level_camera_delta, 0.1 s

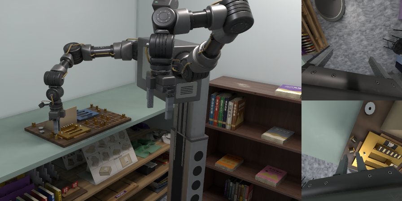R -480 689 1608, 0 100 0, 1 0 100, 25. L 39 342 994, 0 100 0, 47 0 -88, 110. Base. Camera 762, 1 30 95, 100 -4 0

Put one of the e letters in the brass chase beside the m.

R500503501500500500500 L500500500 B500500500
